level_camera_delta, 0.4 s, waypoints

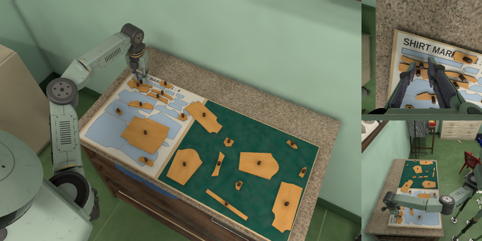R -202 990 892, 0 100 0, 97 0 -25, 28. Base. Camera 1042, -1 84 55, 100 2 0

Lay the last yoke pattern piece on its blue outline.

R502475448500500500500 B500500500
